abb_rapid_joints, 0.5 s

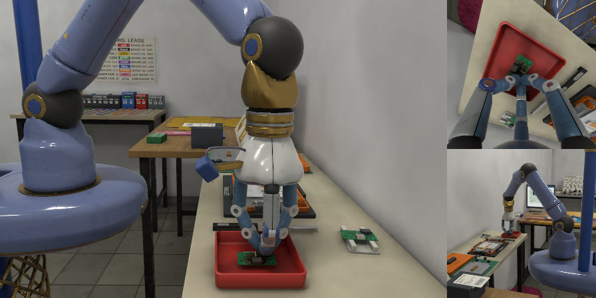R joints 13 34 -28 98 20 53 -139, 462 -268 829, 1 -1 -100, 1 100 -1, 1, tips 0 -10 145, 7 3 146, -7 4 145. Torso joints 426. Base. Camera 398 -673 1047, 1 98 -22, 100 -1 1
MoveAbsJ [12.7,34.2,-28.4,97.7,19.7,52.5,-138.6], vmax, fine, tool0;
g_MoveTo 0.8;
Set_thumb [0.0,-10.0,145.0];
Set_index [6.5,3.4,145.7];
Set_middle [-6.9,3.5,145.5];
Set_torso [425.9];
Set_base [0.0,0.0,0.0];

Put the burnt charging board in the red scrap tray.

MoveAbsJ [13.1,34.8,-28.0,98.2,20.1,51.3,-139.0], vmax, fine, tool0;
g_MoveTo 0.2;
Set_thumb [0.0,-2.2,141.3];
Set_index [-5.5,-2.8,137.7];
Set_middle [5.0,-2.7,138.0];
